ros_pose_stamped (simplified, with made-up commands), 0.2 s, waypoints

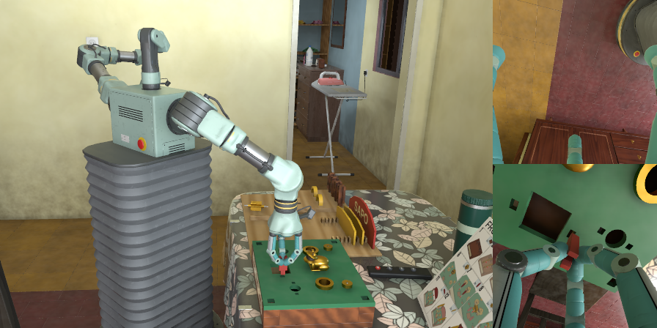R -47 -662 132, 0 0 -100, -68 -73 0, 5, tips 0 -16 146, 6 4 145, -7 4 144. L 361 502 338, 0 0 -100, 0 -100 0, 142, tips 0 82 147, 71 -41 147, -71 -41 147. Base. Camera -886 -1298 737, 70 65 -30, 68 -73 1
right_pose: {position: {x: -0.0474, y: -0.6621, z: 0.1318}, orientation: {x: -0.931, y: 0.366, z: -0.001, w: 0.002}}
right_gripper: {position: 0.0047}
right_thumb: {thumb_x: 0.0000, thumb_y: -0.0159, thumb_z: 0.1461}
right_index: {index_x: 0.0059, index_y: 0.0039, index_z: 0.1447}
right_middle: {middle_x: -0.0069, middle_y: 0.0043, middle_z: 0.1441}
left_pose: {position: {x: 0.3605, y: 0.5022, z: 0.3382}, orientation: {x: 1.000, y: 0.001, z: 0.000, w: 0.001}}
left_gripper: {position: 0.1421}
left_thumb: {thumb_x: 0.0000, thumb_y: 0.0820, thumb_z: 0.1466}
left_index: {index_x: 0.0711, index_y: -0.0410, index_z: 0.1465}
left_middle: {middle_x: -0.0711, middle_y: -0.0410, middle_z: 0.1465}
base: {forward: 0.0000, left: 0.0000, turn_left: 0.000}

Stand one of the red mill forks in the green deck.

right_pose: {position: {x: -0.0468, y: -0.6631, z: 0.1212}, orientation: {x: -0.926, y: 0.377, z: -0.009, w: 0.023}}
right_gripper: {position: 0.0000}
right_thumb: {thumb_x: 0.0000, thumb_y: 0.0041, thumb_z: 0.1345}
right_index: {index_x: 0.0009, index_y: -0.0099, index_z: 0.1379}
right_middle: {middle_x: -0.0028, middle_y: -0.0086, middle_z: 0.1382}
left_pose: {position: {x: 0.3607, y: 0.5026, z: 0.3380}, orientation: {x: 1.000, y: 0.001, z: 0.000, w: 0.001}}
base: {forward: 0.0001, left: 0.0001, turn_left: 0.001}
